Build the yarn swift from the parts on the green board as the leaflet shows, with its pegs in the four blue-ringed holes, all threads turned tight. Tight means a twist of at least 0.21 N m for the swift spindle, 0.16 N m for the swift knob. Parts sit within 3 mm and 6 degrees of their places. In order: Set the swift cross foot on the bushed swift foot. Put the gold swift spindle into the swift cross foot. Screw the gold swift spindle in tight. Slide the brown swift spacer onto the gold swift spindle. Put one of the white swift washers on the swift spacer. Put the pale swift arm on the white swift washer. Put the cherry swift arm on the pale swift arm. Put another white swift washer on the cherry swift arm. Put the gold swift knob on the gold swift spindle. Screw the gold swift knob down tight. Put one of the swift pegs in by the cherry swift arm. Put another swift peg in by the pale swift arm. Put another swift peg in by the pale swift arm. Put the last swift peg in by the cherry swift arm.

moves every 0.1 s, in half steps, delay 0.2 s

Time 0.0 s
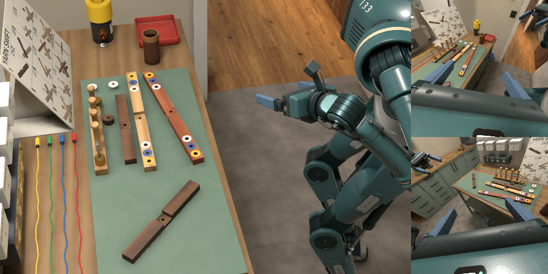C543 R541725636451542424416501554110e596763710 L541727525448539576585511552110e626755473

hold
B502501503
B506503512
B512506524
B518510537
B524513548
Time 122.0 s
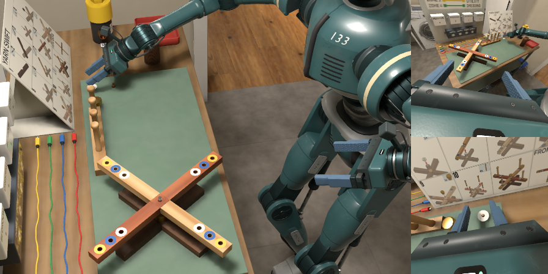C543 R409796623420558483479499598044e514751672 L560727469416539538545511589110e659755469

R502516502500500498500
R504532504
R504536504
R502528502
R500520500
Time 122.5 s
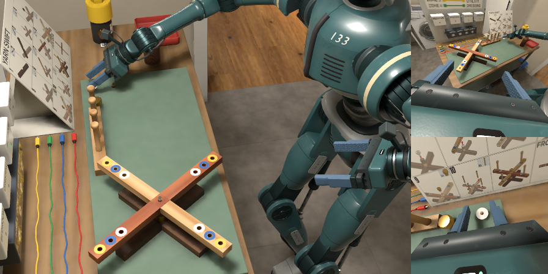C543 R409800623421559483478499598044e514752672 L560727469416539538545511589110e659755469

R500514498
hold
hold
R500500502500500500481
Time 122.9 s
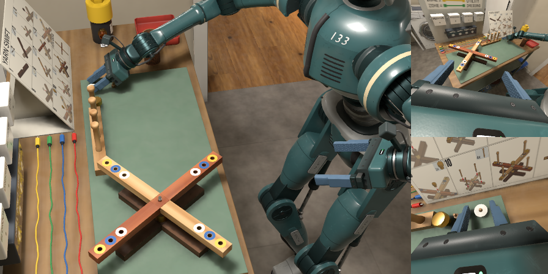C543 R409804623421559483478499598044e515754671 L560727469416539538545511589110e659755469

hold
hold
hold
hold
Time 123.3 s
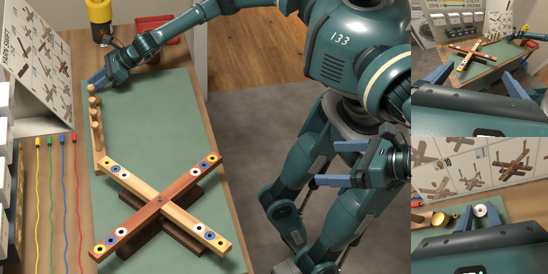C543 R409804623421558483478499598030e515755671 L560727469416539538545511589110e659755469

R500500500502500500494
hold
R500500498500500500500
hold
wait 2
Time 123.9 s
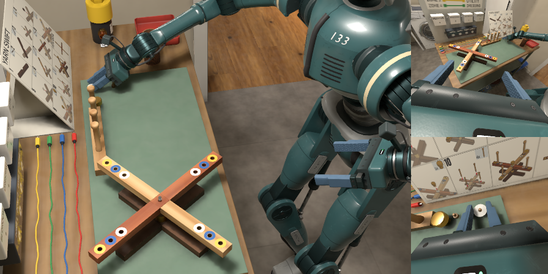C543 R409804623421559484479498598029e515755671 L560727469416539538545511589110e659755469

R500482502e497486508
R502464502e495478513
R502452500e498476514
R500452500e497478510
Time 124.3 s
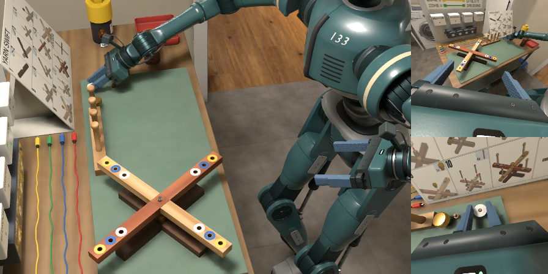C543 R409801624421558484479498598029e514754671 L560727469416539538545511589110e659755469

R500450500
R500444498
R505432489500498500500
R511418475500494500500
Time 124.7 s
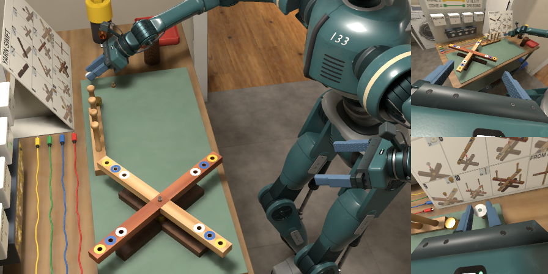C543 R409791623421559484479499598029e514749674 L560727469416539538545511589110e659755469

R524426447500488500500
R536446422500482500500
R543468403500478500500
R547484396500476500500e484506480
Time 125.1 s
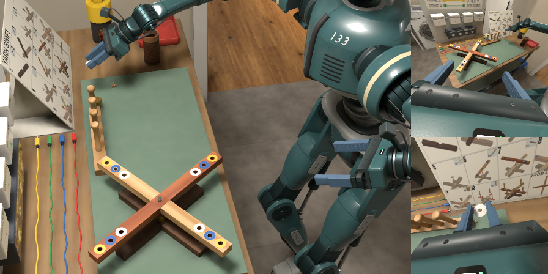C543 R413776615422559479473499596029e513744675 L560727469416539538545511589110e659755469

R548494392500476500500e481510474
R548494392500476500500
R550494392500474498500
R551492394500474498500
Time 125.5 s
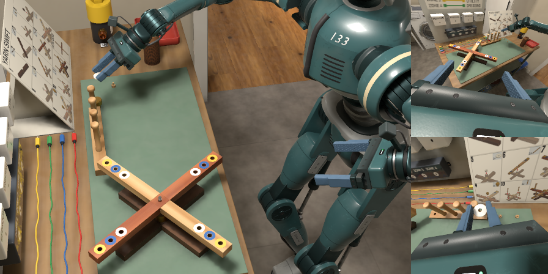C543 R423772593427559466457498590029e510745671 L560727469416539538545511589110e659755469

R549492396500476500500
R551492394500476500500
R549494396500476500500e474510449
R551492394500476500500
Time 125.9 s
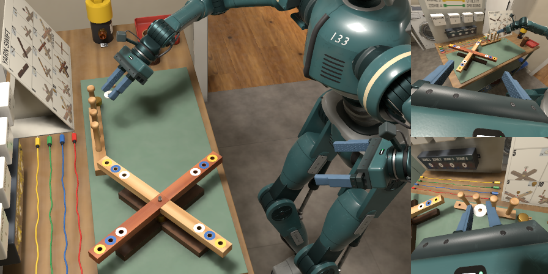C543 R433771571434559453441499581029e505749662 L560727469416539538545511589110e659755469

R551492394498476500500
R551492394498476498500
R549494396500476500500
R551494396500476500500
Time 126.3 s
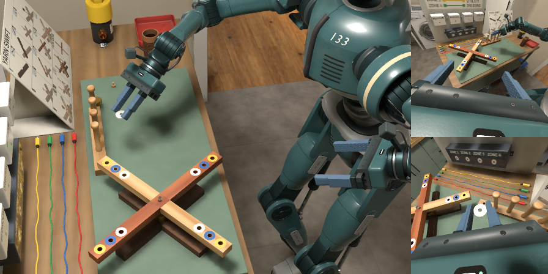C543 R444769548444559442428499569029e500752650 L560727469416539538545511589110e659755469

R551492396500476500500
R551492396500474500500e486492425
R551492398500476500500e488488425
R551494400500476500500
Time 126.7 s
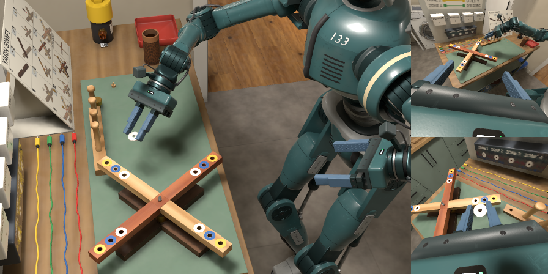C543 R454768526455559433417500556029e496753635 L560727469416539537545511589110e659755469

R553494397500476500500
R549496398500476500500
R544518411500480500500
R534536430498484500500
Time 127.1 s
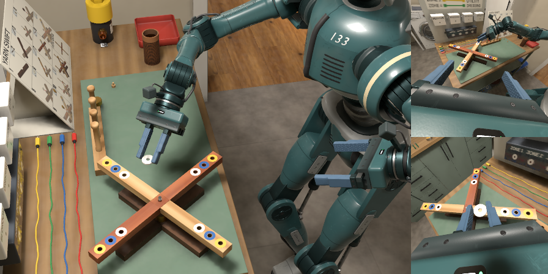C543 R465767504468559426408500540029e495751618 L560727469416539537545511589110e659755469

R520548460498490500500
R508546483
R502532498
R500520500
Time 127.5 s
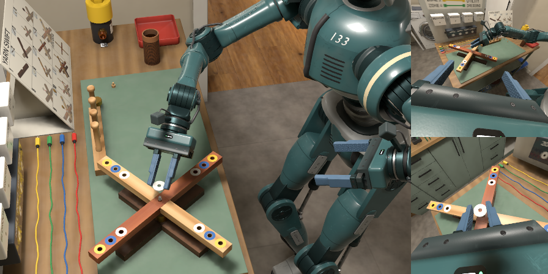C543 R471774491475559423405500531029e497753606 L560727469416539538545511589110e659755469

hold
hold
hold
hold
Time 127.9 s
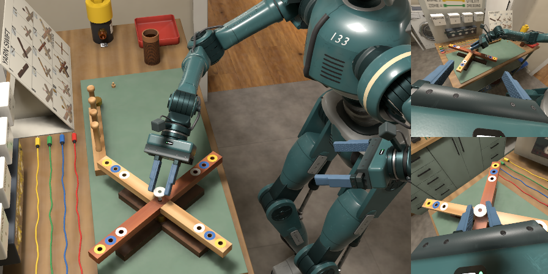C543 R471778491475559423405500531029e498755606 L560727469416539538545511589110e659755469

hold
R500506500
R498512500500500498500
R498516498
R500514498
R500512500
R500510502
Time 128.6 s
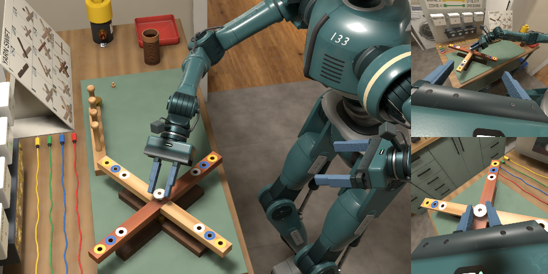C543 R471780491476559423405501531029e499756606 L560727469416539538545511589110e659755469

R500508500
R500508500
hold
hold
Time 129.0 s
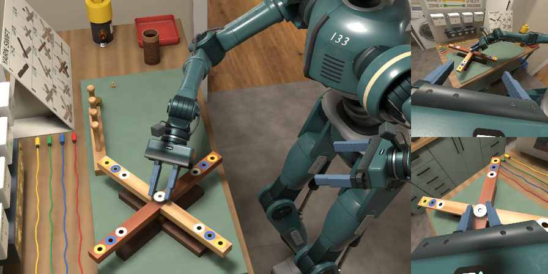C543 R471782491476559423405501531029e499757606 L560727469416539538545511589110e659755469

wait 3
R500504500
R500508500498500502500
R500510500
R498506500
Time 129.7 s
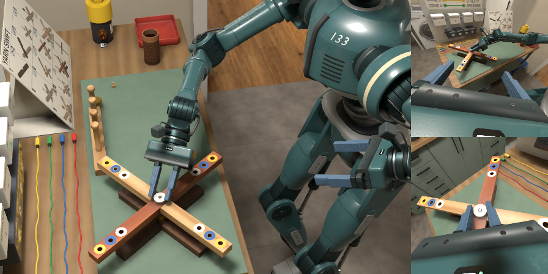C543 R471783491476559423405501531029e499757606 L560727469416539538545511589110e659755469

R498504500
R500502500500500500510
hold
hold
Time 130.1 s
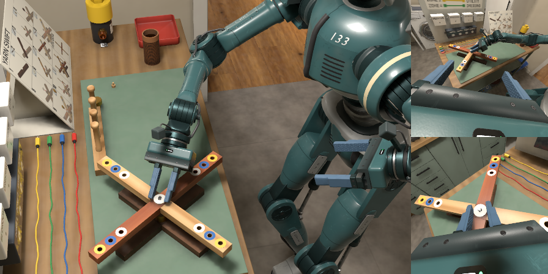C543 R471784491475558423405500530029e500758606 L560727469416539538545511589110e659755469

hold
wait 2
R500490500
R500478500
R500470498
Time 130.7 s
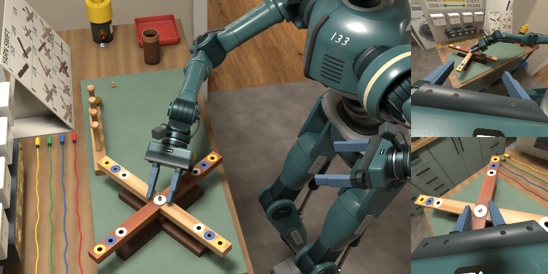C543 R471784491475558422405500530039e500758606 L560727469416539538545511589110e659755469

R500476500
R500484500
R500490500
hold
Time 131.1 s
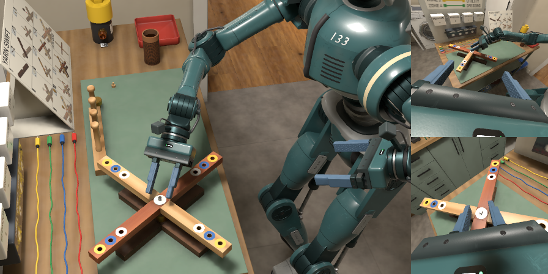C543 R471779491475558423405500531039e499756606 L560727469416539538545511589110e659755469

hold
hold
B504502500
B516507500
